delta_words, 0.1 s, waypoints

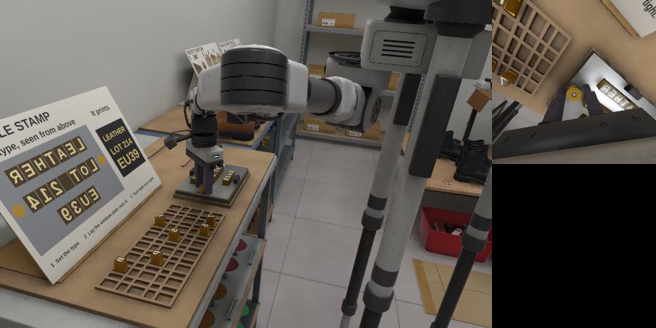R -84 449 827, 1 100 0, -59 0 81, 35. Base. Camera 502, 3 42 91, 100 -6 0

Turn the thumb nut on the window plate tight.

R away 1 tipaway 0 close 20 B500500500
